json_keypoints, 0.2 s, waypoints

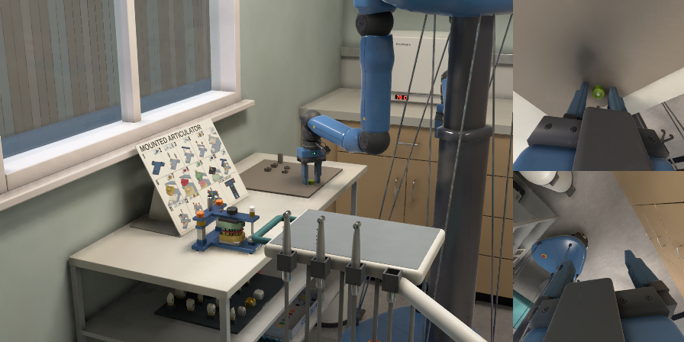R 319 -456 912, 0 0 -100, 0 -100 0, 94. L 377 209 823, 0 0 -100, -27 -96 0, 39. Base. Camera -1419 1698 1563, 79 -55 -29, -57 -82 -1
{"right": {"points": [318.8, -455.7, 1032.4, 318.8, -398.7, 912.4, 318.8, -512.7, 912.4]}, "left": {"points": [377.2, 209.4, 942.6, 369.2, 180.4, 822.8, 384.9, 237.3, 822.5]}, "base": [0.0, 0.0, 0.000]}

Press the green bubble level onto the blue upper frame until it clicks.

{"right": {"points": [318.8, -455.6, 1032.4, 318.8, -398.6, 912.4, 318.8, -512.6, 912.4]}, "left": {"points": [376.8, 209.4, 942.1, 374.1, 199.2, 822.2, 379.5, 218.6, 822.1]}}
